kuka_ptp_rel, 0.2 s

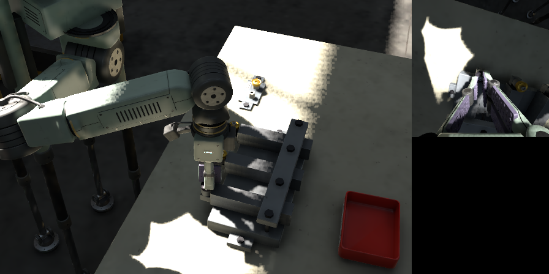R joints 64 103 -71 112 -70 103 -168, 648 -45 90, 0 0 -100, -64 77 0, 8. Torso joints 583. Base. Camera 1134 -553 895, -50 51 -70, 72 70 0

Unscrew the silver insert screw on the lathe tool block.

PTP_REL {A1 0.01, A2 -0.01, A3 0.02, A4 0.03, A5 0.01, A6 0.01, A7 -0.05}
GRIP(17.9)
